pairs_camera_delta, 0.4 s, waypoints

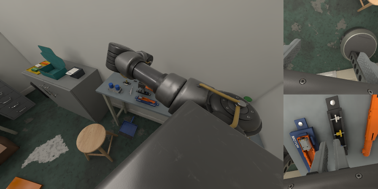R 15 -33 801, 0 66 75, 38 -69 61, 13. L -606 339 123, 0 66 75, 76 -49 43, 110. Base. Head -41 49. Camera 1486, 0 -66 -75

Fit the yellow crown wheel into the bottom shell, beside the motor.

R: position x=+11 y=-16 z=+15 rotation rx=+0.2 ry=-0.3 rz=-0.4 | L: position x=+0 y=+0 z=+0 rotation rx=-0.1 ry=+0.0 rz=+0.0 | base forward=+0 left=+0 turn_left=+0.0 | head pan=+0.1 tilt=+0.0
